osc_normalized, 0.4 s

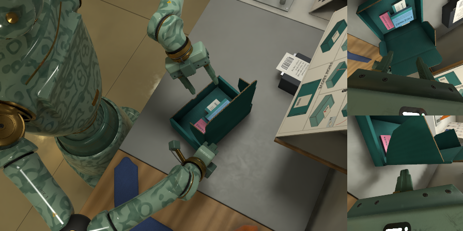R 580 -106 133, 25 71 -66, 39 55 74, 0. L 527 31 273, 49 -23 -84, 84 40 37, 61. Base. Camera 636 -414 1161, -18 35 -92, 97 23 -10

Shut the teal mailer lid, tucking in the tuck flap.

[0.000, 0.000, 0.000, 0.000, 0.000, 0.000, 1.00, 0.040, -0.136, 0.068, 0.163, -0.211, -0.360, -0.11, 0.000, 0.000, 0.000]
